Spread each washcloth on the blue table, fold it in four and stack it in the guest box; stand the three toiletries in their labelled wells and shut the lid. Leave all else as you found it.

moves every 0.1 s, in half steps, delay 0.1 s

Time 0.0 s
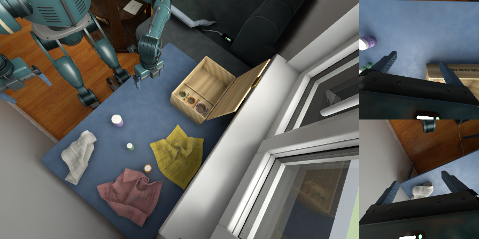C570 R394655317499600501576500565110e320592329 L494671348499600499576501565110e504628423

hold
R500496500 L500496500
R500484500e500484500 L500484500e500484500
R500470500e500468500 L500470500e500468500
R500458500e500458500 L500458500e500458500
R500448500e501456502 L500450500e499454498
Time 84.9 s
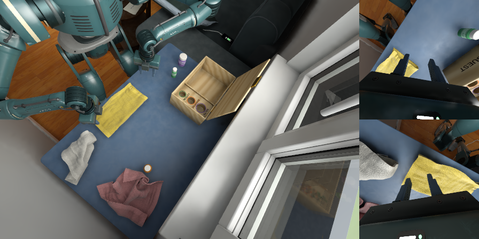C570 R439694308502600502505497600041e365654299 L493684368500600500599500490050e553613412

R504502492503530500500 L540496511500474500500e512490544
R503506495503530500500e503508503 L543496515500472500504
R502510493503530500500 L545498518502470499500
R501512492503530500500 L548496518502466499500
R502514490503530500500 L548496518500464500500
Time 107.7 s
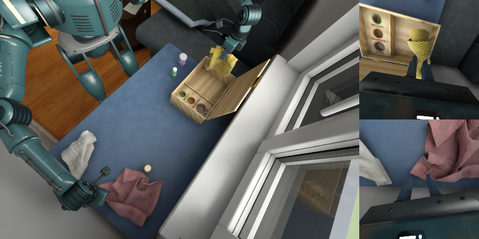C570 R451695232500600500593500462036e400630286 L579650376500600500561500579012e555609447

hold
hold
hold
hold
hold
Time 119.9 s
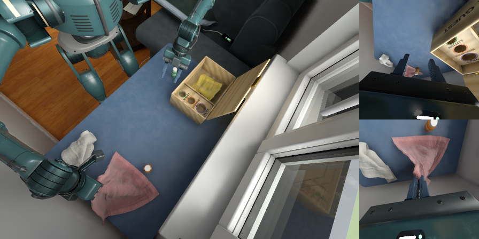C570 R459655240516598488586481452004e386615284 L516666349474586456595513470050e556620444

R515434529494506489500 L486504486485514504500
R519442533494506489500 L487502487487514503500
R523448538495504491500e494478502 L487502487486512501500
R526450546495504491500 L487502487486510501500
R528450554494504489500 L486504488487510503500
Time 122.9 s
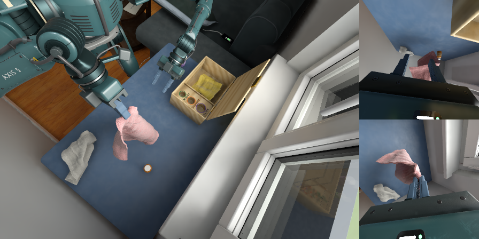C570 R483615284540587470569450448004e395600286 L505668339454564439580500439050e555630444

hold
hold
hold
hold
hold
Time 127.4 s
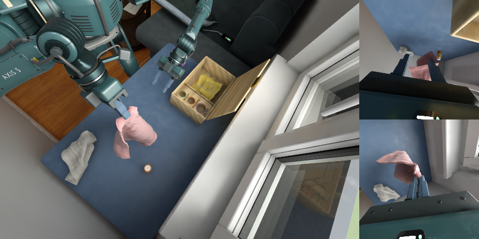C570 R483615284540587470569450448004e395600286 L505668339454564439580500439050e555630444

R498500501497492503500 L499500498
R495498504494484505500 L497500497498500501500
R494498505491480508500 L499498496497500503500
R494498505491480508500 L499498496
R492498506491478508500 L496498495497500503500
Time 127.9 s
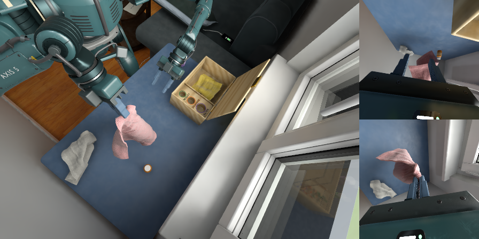C570 R482615285539587471578451460004e395600286 L505668338453563438580500439050e555630444

R491498508491476508500 L495498494e502494496
R489498509489474509500 L497498493497500503500
R490498510489474509500 L497498493
R490498510489472509500 L497498493497500503500
R489498509489472512500 L497498493497500503500
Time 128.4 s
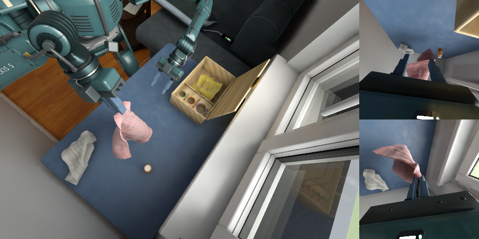C570 R479614288540587472588455484004e393600286 L504668336452560436580500439050e555630443

R488498510489472512500 L497498493497500503500
R487496513488472510500 L497498493497500503500
R486496511488472510500 L495498491497500503500
R486498511489470512500e488492502 L495496491497500503500
R486498511489470512500 L495496491497500503500
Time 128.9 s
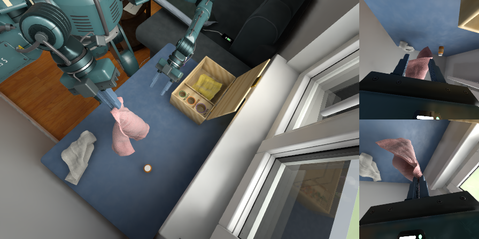C570 R476614291538588473592464513004e391599286 L503667334450557435580500439050e555631441

R487496513489470512500 L495498491497500503500
R486496511488470510500 L495498491497500503500
R486498511488470510500 L495496491497500503500
R486498511489470512500 L495496491497500503500
R486496511490472510500 L495498491497500503500
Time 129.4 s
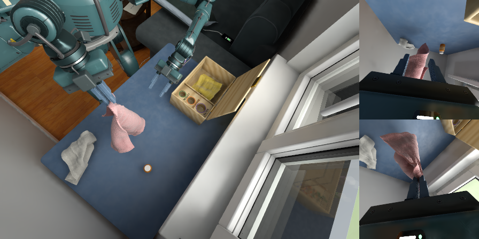C570 R472613294537589474588476542004e389598286 L501666332449554433580500439050e555632439

R488496510489472509500 L497498490497500503500
R488498510488472510500 L495498491497500503500
R489498512489472512500 L497498493497500503500
R489498512489472512500 L497498493497500503500
R488496510489472509500 L497498493
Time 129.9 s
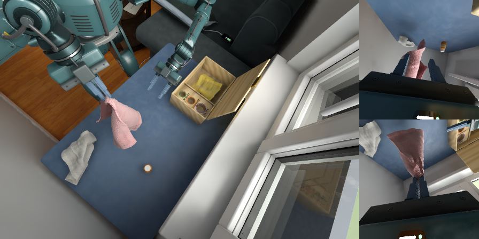C570 R469612297535590475575489565004e388598287 L500666329448551432580500439050e555634438

R489496509489474509500 L497498493497500503500
R489498509489474509500 L497496493
R491498508490474510500 L498498494497500503500
R492498506492476509500e491492502 L498498494
R492498506491478508500e488486504 L496498495498500501500
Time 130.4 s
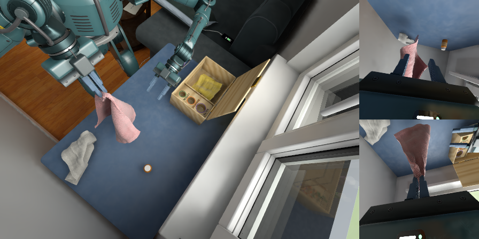C570 R466611299534591475558501581004e386597287 L500665327447548431579500439050e554635437

R492498506492480506500e485482507 L497498497498500501500
R495500504492482506500e488488504 L497498497497500503500
R498500501495488504500
hold
hold
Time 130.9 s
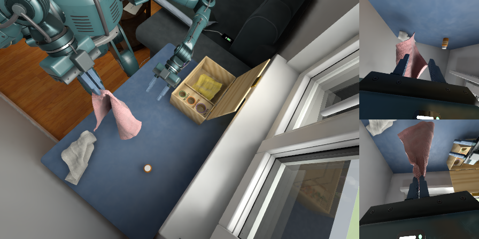C570 R465611300534591475547507588004e384595288 L499665327446547430579500439050e554635436

hold
hold
hold
hold
hold
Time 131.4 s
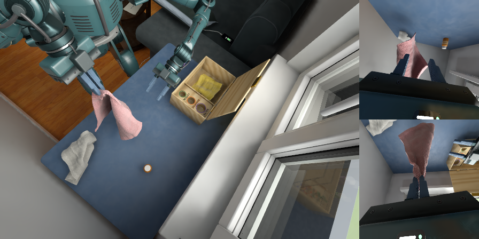C570 R465611300534591475547507588004e384595288 L499665327446547430579500439050e554635436

hold
hold
hold
hold
hold
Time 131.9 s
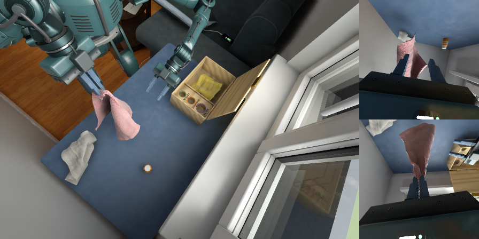C570 R465611300534591475547507588004e384595288 L499665327446547430579500439050e554635436

hold
hold
hold
hold
hold
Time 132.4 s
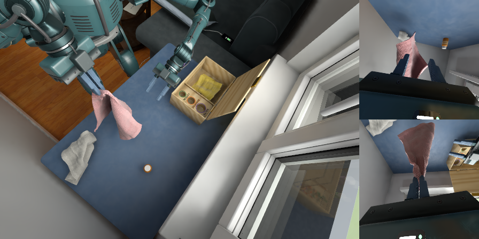C570 R465611300534591475547507588004e384595288 L499665327446547430579500439050e554635436

hold
hold
hold
hold
hold
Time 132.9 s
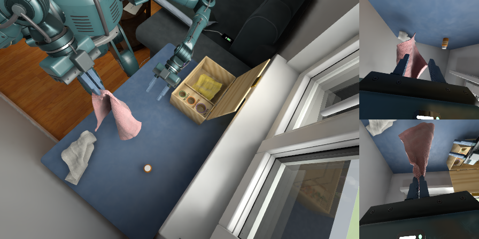C570 R465611300534591475547507588004e384595288 L499665327446547430579500439050e554635436

hold
hold
hold
hold
hold
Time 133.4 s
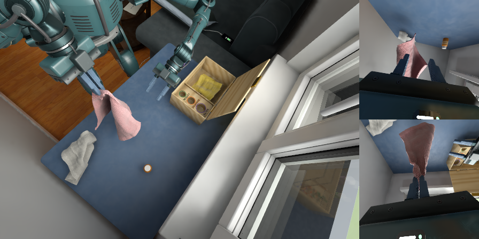C570 R465611300534591475547507588004e384595288 L499665327446547430579500439050e554635436

hold
hold
hold
hold
hold
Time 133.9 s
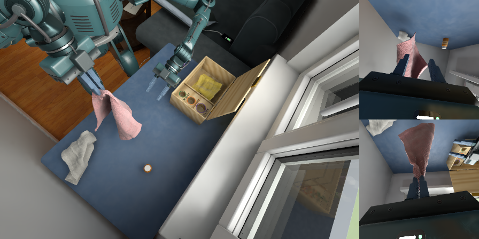C570 R465611300534591475547507588004e384595288 L499665327446547430579500439050e554635436

hold
hold
hold
L497496487495496497500
L494492474491492495500
L488486463491490495500
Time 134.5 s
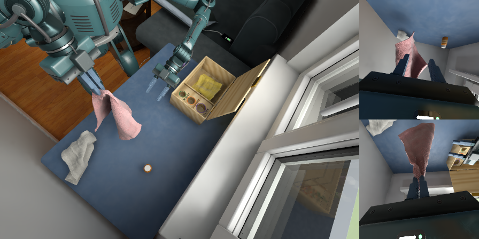C570 R465611300534591475547507588004e384595288 L499664324449545427581497442050e554635435

L488484456489488493500
L484480449487488493500
L485478446487488493500
L485478443487488493500
L483480444487486493500
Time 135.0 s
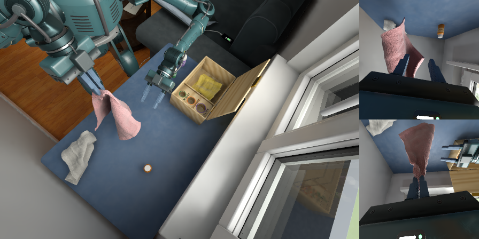C570 R465611300534591475547507588004e384595288 L494659310460539417586486451050e552639423

L484480449488488494500
L488482453488488494500
L490484462488488494500
L492488471489490496500
L496492483493494498500
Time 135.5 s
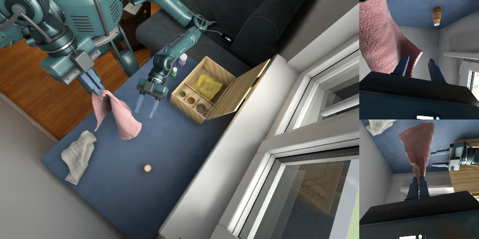C570 R465611300534591475547507588004e384595288 L491654299471532410590477463050e546649412

hold
hold
hold
L499500498499500498495
L497504490
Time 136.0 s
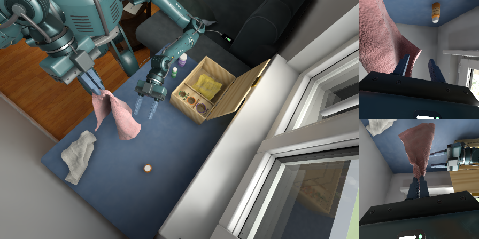C570 R465611300534591475547507588004e384595288 L491654298472531409590476464047e545650412

L494508477500500500494
L491512466
L487512462500500500495
L490510465
L492508471
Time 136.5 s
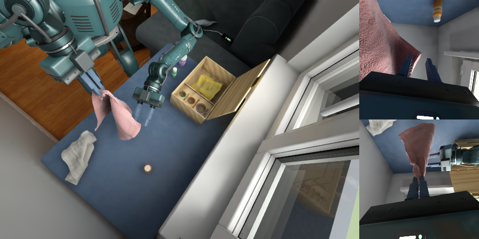C570 R465611300534591475547507588004e384595288 L488657290472531409590476464036e541651404

L496504483
hold
hold
hold
L501500502500500500482
hold
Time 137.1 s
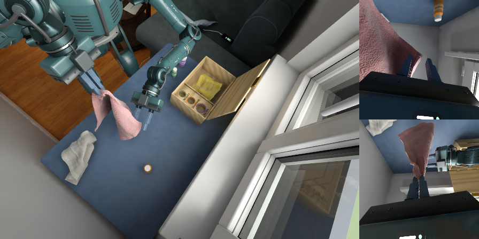C570 R465611300534591475547507588004e384595288 L488657288472531409590476464033e540651403

hold
hold
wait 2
L500500500500500500491
L500500500500500500491
L500500500500500500493
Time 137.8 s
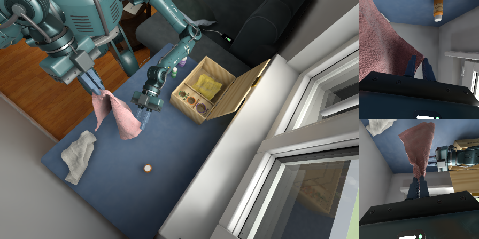C570 R465611300534591475547507588004e384595288 L488657288472530409590476464010e540651403

hold
L500500500500500500495
hold
hold
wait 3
R502502493497490503500 L507498505507498497500
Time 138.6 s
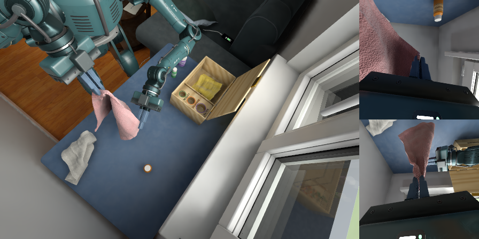C570 R465611300534591475547507588004e384595288 L488657288472530409590476464003e540651403

R506506485494480505500 L513494510516498495500
R508508478494476505500 L520488515519496492500
R510508474493474503500 L522486518519496492500e520446496
R512510470491472505500 L525482521522494492500e520446499
R514512466492472506500 L530482522522494492500e516446497
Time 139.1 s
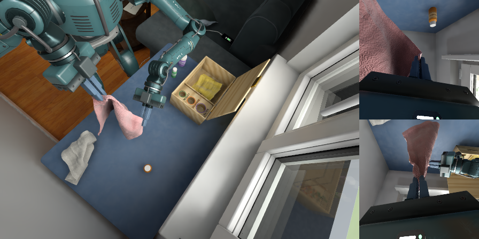C570 R467613295535591477529513595004e384598287 L492654291477545414590476463003e545639402

R515514465492472506500 L533480525524494491500e514448499
R515516465491470505500 L533478525524494491500
R516516466491470505500 L533478528524494491500
R519516467491470508500 L534480526524494491500
R523516471491470508500 L533482525525494490500
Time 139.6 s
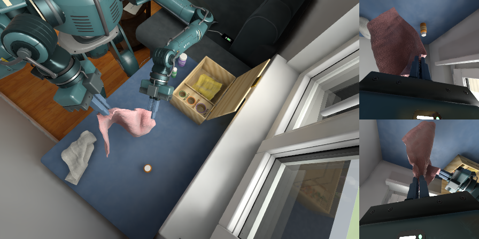C570 R471617285536591480502521598004e385601286 L501649298486564425590477463003e548627403

R522518477491470505500 L530482525525494490500
R525520480493472503500 L529482523523498487500
R528522480493472503500 L532482523520500484500
R529526482493470503500 L534484524521502481500
R532528482491470502500 L534486524522502480500
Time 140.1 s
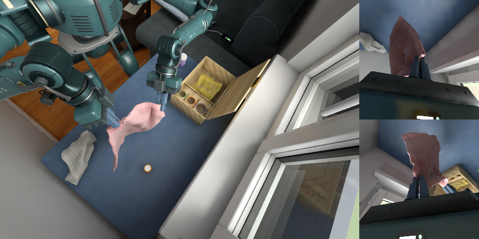C570 R478623279537591483475527593004e390604285 L509644305497580440588474461003e548617401

R532530482491470502500 L534484524523502481500
R533532481491470502500 L537484524522502480500
R532534482493470503500e517510499 L536484522522504480500
R530532483494472502500 L533486522522502480500
R527528486493474501500 L529486520521502481500
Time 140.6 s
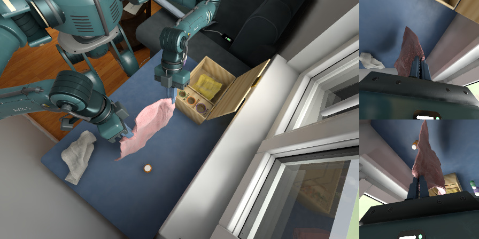C570 R486631274539591488450532581004e395608285 L519640311511590457581467452003e547608399

R523528487493474501500 L528488519521502481500
R520522489494476502500 L525490516519502482500
R517516492494478502500 L518492513516502485500
R509508495496486501500 L509496508
L504498502503500497500
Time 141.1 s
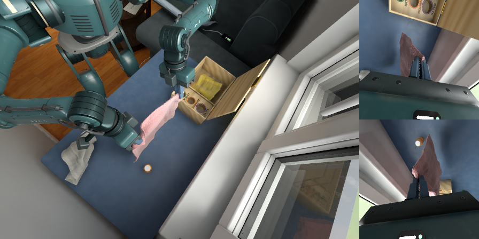C570 R492637271540591491434535566004e399610285 L525638315525593472575463445003e544603397

hold
R500500500
hold
hold
hold
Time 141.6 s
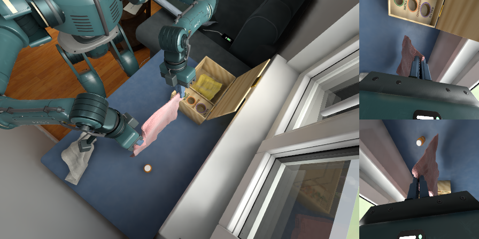C570 R492638271540591491433535566004e399610285 L525637315525593473575463445003e544603397

hold
hold
hold
hold
hold
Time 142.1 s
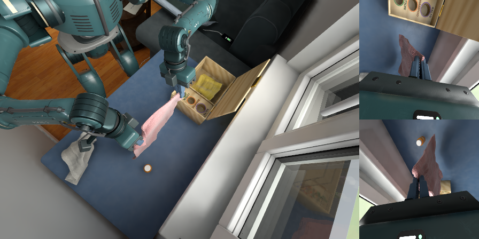C570 R492638271540591491433535566004e399610285 L525637315525593473575463445003e544603397

hold
hold
hold
hold
hold
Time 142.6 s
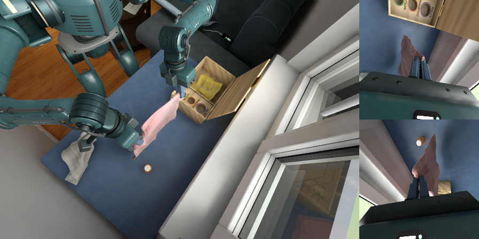C570 R492638271540591491433535566004e399610285 L525637315525593473575463445003e544603397

hold
hold
hold
hold
hold
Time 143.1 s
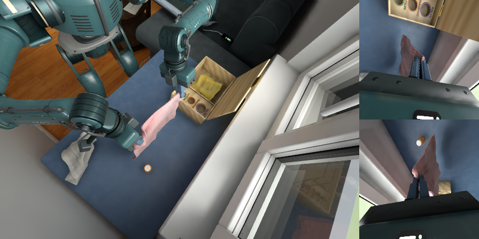C570 R492638271540591491433535566004e399610285 L525637315525593473575463445003e544603397

hold
hold
hold
hold
hold
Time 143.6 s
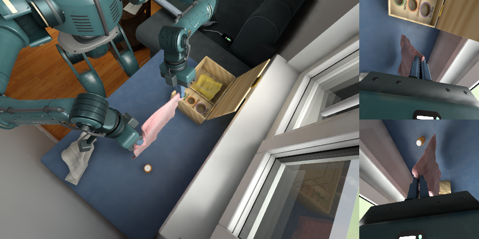C570 R492638271540591491433535566004e399610285 L525637315525593473575463445003e544603397

hold
hold
hold
hold
hold
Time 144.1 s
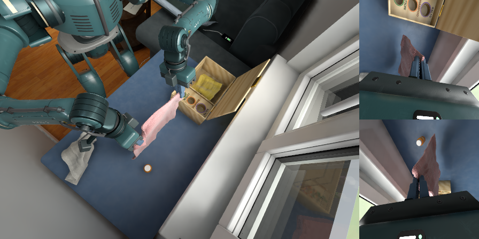C570 R492638271540591491433535566004e399610285 L525637315525593473575463445003e544603397

hold
hold
hold
hold
hold
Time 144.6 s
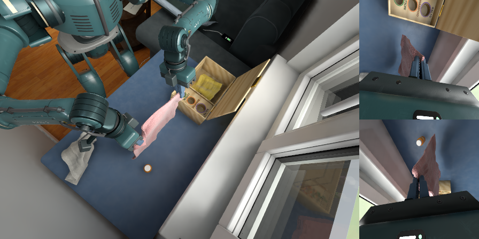C570 R492638271540591491433535566004e399610285 L525637315525593473575463445003e544603397

hold
hold
Re503506500
Re512526498 Le500492503
Re520544499
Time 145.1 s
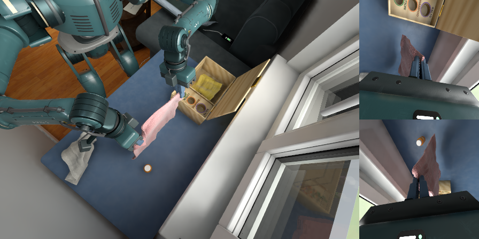C570 R492638271540591491433535566004e400613285 L525638315525593473575463445003e544603397

Re522546502 Le500496500
Re524546504
Re525542506
Re528544509
Re532542511
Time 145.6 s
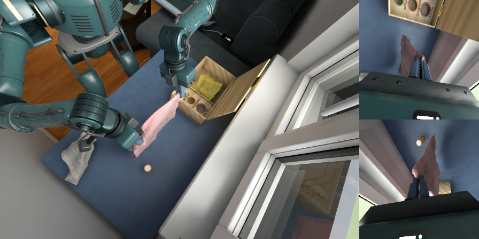C570 R492637271540591492433535566004e406625286 L525638315525593473575463445003e544602397

Re526532510
hold
hold
hold
R500508497494498505500 L504506502502500499500
